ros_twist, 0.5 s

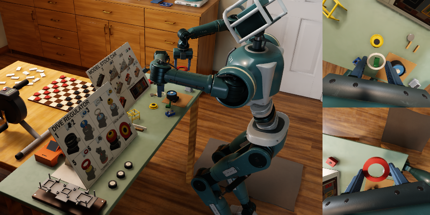R 502 -241 113, 1 0 -100, -87 -50 -1, 66. L 490 42 96, -1 0 -100, 26 -97 0, 49. Base. Camera -320 1521 1090, 40 -74 -54, -88 -48 1

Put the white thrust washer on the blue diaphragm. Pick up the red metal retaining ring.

right_twist: {linear: {x: 0.000, y: 0.000, z: 0.000}, angular: {x: 0.00, y: 0.00, z: 0.00}}
right_gripper: {position: 0.056}
left_twist: {linear: {x: 0.000, y: 0.000, z: 0.000}, angular: {x: 0.00, y: 0.00, z: 0.00}}
left_gripper: {position: 0.043}
cmd_vel: {linear: {x: -0.005, y: -0.029}, angular: {z: -0.232}}
